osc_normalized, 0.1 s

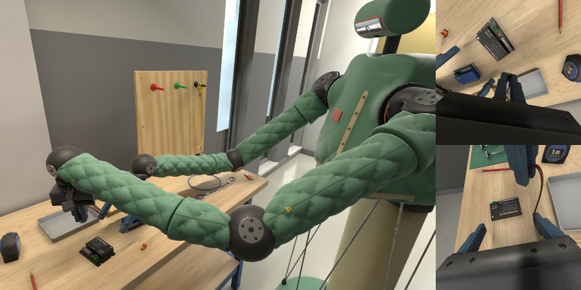R 934 78 72, 43 53 -73, 78 -62 0, 100. L 1015 104 114, 2 -19 -98, 100 3 1, 9. Camera 701 758 613, -13 -93 -35, -99 11 7

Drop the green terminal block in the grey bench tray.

[-0.035, -0.101, 0.079, 0.000, 0.000, 0.000, -0.82, 0.028, -0.035, 0.001, -0.008, -0.003, 0.110, 1.00]
